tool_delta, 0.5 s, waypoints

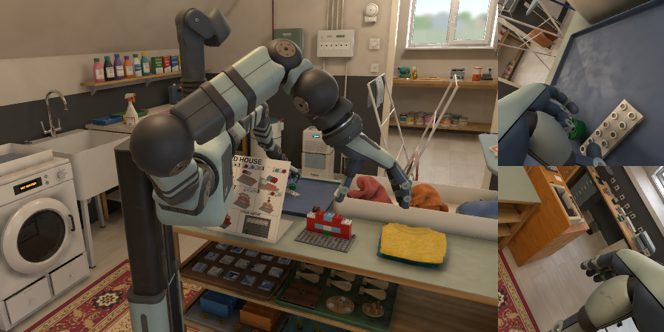R 196 259 601, 0 100 0, 99 0 -12, 81, tips 13 -10 103, 18 89 104, 3 90 105, -11 90 102. L 183 658 1695, -2 100 0, -84 -2 -54, 29, tips 13 -11 90, 13 -68 92, 5 -37 62, -8 -34 55. Base. Camera 701, -1 31 95, 100 2 0

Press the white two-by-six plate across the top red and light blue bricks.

R500500500500500500500 L501501504500500500500t500500500i500500500m500500500r500500500 B500500500
